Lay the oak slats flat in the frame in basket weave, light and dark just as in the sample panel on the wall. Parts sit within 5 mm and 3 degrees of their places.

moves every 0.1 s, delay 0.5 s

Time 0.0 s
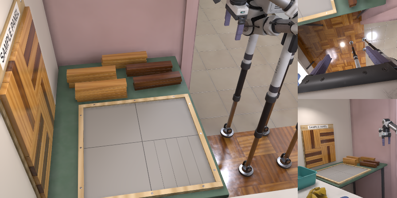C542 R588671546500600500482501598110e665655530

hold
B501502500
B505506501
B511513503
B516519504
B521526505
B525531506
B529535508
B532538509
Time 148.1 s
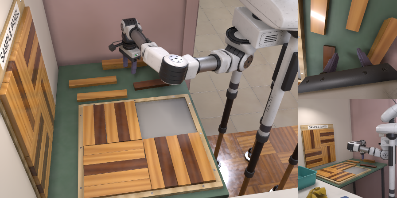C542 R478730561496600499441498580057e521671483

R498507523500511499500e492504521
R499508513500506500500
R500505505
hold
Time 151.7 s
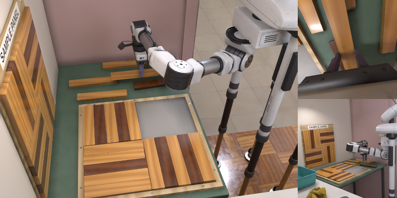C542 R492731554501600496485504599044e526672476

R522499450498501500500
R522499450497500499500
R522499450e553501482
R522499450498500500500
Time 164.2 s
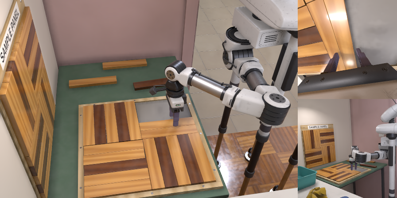C542 R527735483501599488484512598054e602682442

R492500556503499500500
R492500556503498501500
R493500556503498501500e445493521
R493501555503499500500e446492526
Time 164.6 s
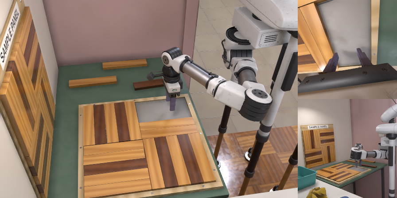C542 R524733504501600491482509598057e587678443

R493502553504499500500e450495529
R493504550503499501500e454497530
R495506537502499501500
R497509523
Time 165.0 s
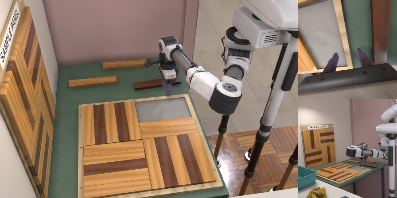C542 R521733527500600495480505598057e563676449

R499506510
R500503503501500500500
R500500500
hold
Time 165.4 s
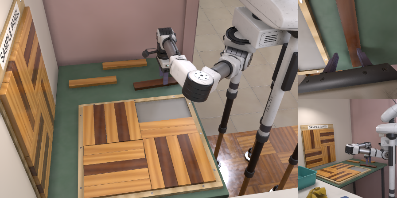C542 R518734549500600498479502598057e541673461

R499501500
R499509500
R500516500501499500500
R500515499
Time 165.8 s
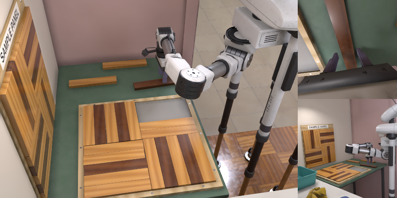C542 R518736553500600499478501598057e536674465

R500510499
hold
hold
hold
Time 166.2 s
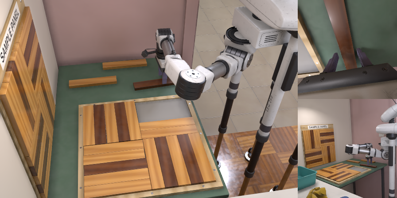C542 R517738553500600500478500598057e536675465

R500500500500500500478
hold
hold
hold
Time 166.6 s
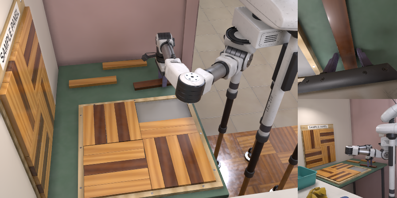C542 R517742553500600501477499597057e536678465

hold
hold
hold
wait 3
R500492497
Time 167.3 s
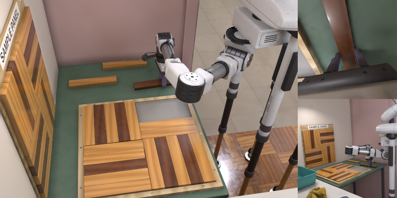C542 R517742553500600501477499597045e536678465

R501485492499501500500
R503482477498501500500
R505483463497502500500e534490478
R506487453497502499500e545493472
R506491448496502499500e549497473
R506494447496502499500e551500475
R507494447496502499500e551501479
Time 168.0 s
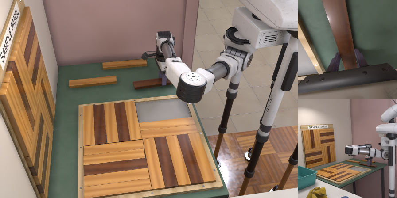C542 R518739551500600500478500597044e537676464

R507494446496502499500e552501483
R506494447495502499500
R506496448495502500500
R506498453496502500500
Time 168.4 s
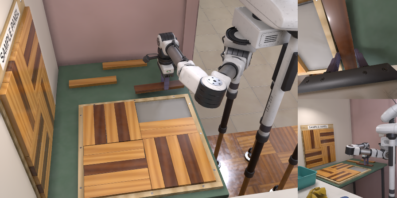C542 R520734533501600496480504598044e554674453

R505502465
R502506478498500499500
R501505490
R500502497
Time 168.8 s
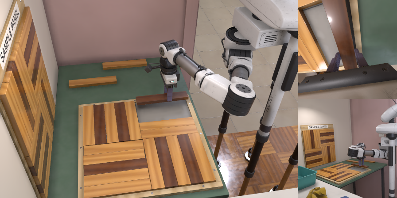C542 R522732511502600491483510598044e576675445

hold
hold
R500500500
R500501499
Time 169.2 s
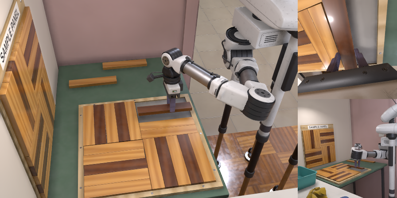C542 R524732496502599487485513598044e589677443

R501509496e504501500
R501517494500500501500
R501516494
R500510497
R500504498
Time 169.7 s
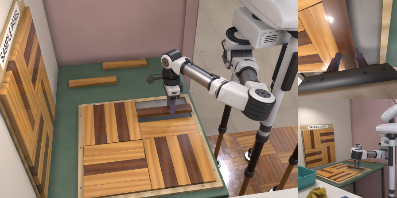C542 R524733495502599486485514598044e589678443

hold
hold
hold
R500500500500500500510
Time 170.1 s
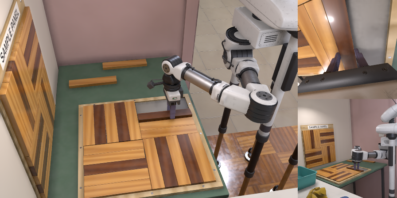C542 R525739493502599486485514598044e592680442

hold
hold
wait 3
R500500499
R501500496
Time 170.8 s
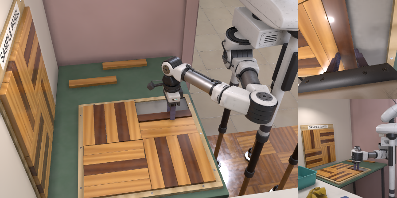C542 R525739493502599486485514598044e592680442

R501500495
R500500496
R498496500
R496489504
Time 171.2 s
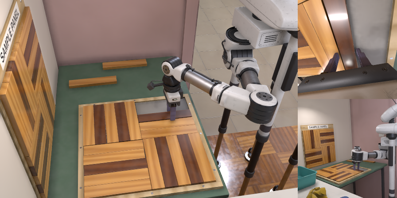C542 R525739493502599486485514598054e592680442

R487485512
R474486521501500500500
R463490528502500500503e449491507
R459496532502500500500
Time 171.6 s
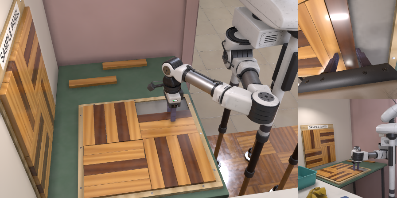C542 R525739491502599486485514598054e593681442

R457499533502500501500
R456500533502500501500
R455500533502500501500
R455501533502500501500e451500523
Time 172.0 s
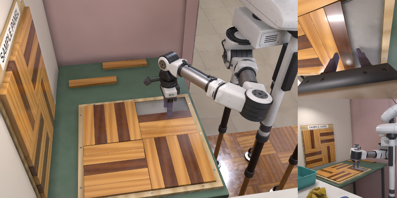C542 R519734496502599487485513598054e585678443

R456501532502500501500e455499525
R456500532502500501500e458499527
R456500532503500501500
R456500532
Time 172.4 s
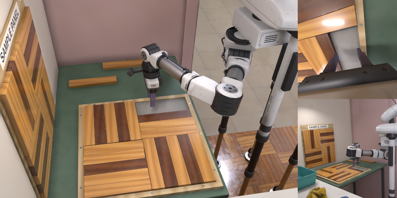C542 R502733509501599490485511598057e561677449

R456500532502500501500
R456500532502500501500e465502536
R456500532502500501500e468503537
R455500532502500501500e470501540
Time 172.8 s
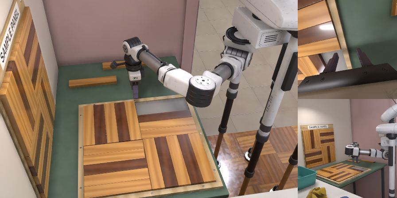C542 R483733523501600492485508599057e542677460

R456502531502500501500
R458502530502500501500
R465505525502500501500
R476508517
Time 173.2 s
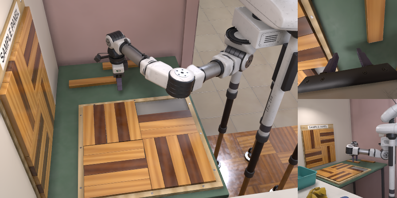C542 R465733536501600496485504599057e526679474

R487508508501500501500
R495505503
hold
R500500500
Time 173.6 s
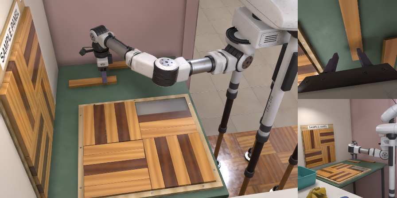C542 R447734550501600498484502599057e514680492

hold
R500504499
R500513499500500501500
R500517499e500504498
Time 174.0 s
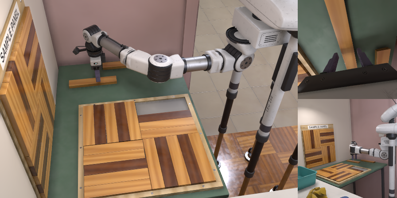C542 R440736555500600500484500599057e510683500

R500513500e500502499
R500506500e500501500
Re500501500
hold
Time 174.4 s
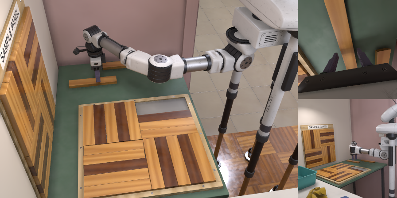C542 R440738555500600500485500599057e510683499

hold
R500500500500500500478
hold
R500500500
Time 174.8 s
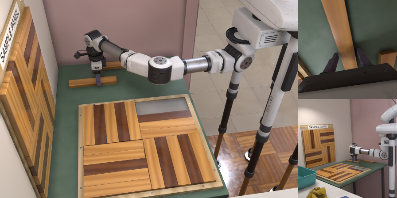C542 R440742555499600500485500599057e510684499

hold
hold
hold
hold
hold
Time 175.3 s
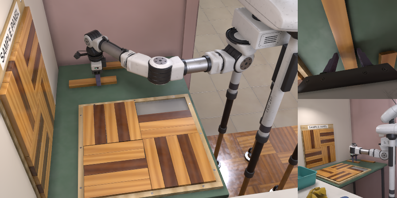C542 R440742555499600500484500599057e510684499

R503492498
R508485495
R521482487499500500500
R535484480498500499500
R544489474498500499500
R547493473498500499500e527493458
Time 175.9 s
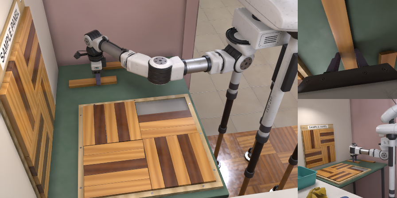C542 R440742555499600500485500599044e510684499

R548496472497500499500e529491461
R548496472e531492463
R549497471498500499500e533495465
R549496471498500499500e535494467
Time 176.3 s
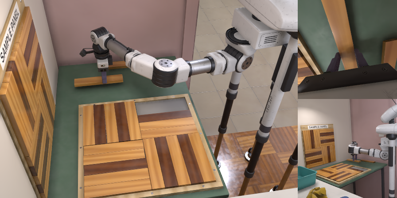C542 R450735548499600498484502599044e515681490

R549497472497500499500e537493469
R548496472497500499500
R548496472498500498500
R549496472498501498500
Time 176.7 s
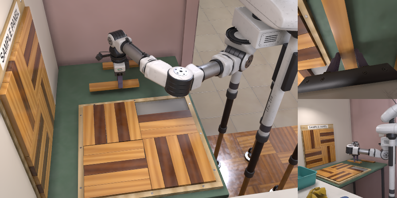C542 R470734537500600495485505599044e527678473

R549496472498501499500
R548497472497500499500e549495478
R547498472e550495483
R544500474498500499500
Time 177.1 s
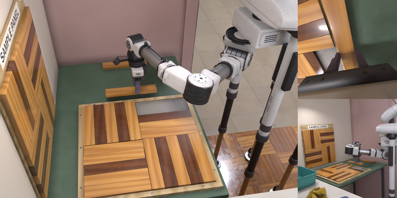C542 R490732525500600491485509598044e542676460

R533503481
R521507488499500499500
R509506494499500499500
R503502498
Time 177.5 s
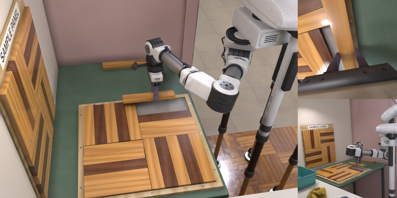C542 R510731513501599488485512598044e561675450

hold
hold
R501510496
R501518493499500501500
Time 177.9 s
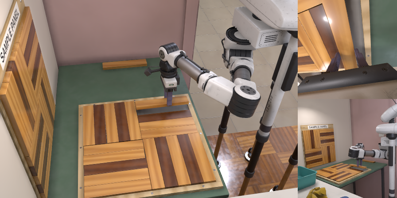C542 R522733506502599487485514598044e577676445

R501517494
R500509497
R500504499
hold
hold
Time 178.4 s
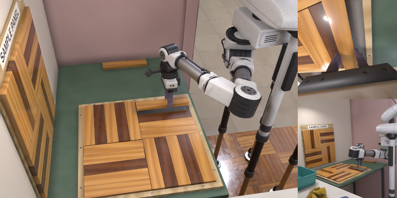C542 R523734506502599486485514598044e578677444

R500500500500501500510
hold
hold
hold
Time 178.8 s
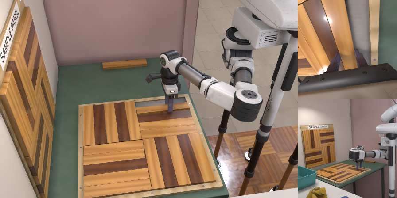C542 R523739504501599485485515598044e580679444

hold
R501500497
R501500494
R501500495
R500499498
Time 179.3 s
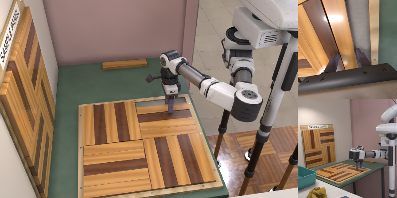C542 R523739504501599485486515598054e580679444

R498492503
R495486510
R487485525501499500500e468488508
R480488539502500500503e451488514
